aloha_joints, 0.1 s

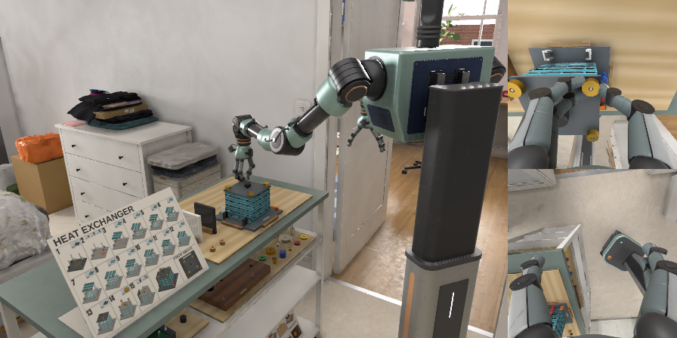R joints 36 -9 77 -9 -113 148, 582 -169 227, -1 0 -100, -83 -56 1, 126, tips 0 -80 143, 12 78 144, -12 79 144. L joints 39 18 56 14 -96 112, 596 403 153, 0 0 -100, 53 -85 0, 15, tips 0 16 144, 12 -18 145, -12 -14 144. Torso joints 917. Base. Camera -940 847 759, 90 -28 -33, -31 -95 -3
[0.673, 0.319, 0.974, 0.244, -1.668, 1.956, 0.12, 0.000, 0.016, 0.144, 0.012, -0.018, 0.145, -0.012, -0.014, 0.144, 0.624, -0.165, 1.343, -0.150, -1.974, 2.587, 1.00, 0.000, -0.080, 0.143, 0.012, 0.078, 0.144, -0.012, 0.079, 0.144, 0.917, 0.000, 0.000, 0.000]

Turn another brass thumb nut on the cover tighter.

[0.672, 0.318, 0.970, 0.245, -1.661, 1.559, 0.00, 0.000, -0.003, 0.135, 0.012, -0.001, 0.140, -0.012, -0.003, 0.141, 0.627, -0.166, 1.336, -0.149, -1.972, 2.588, 1.00, 0.000, -0.079, 0.143, 0.012, 0.079, 0.144, -0.012, 0.079, 0.144, 0.917, 0.000, 0.000, 0.000]
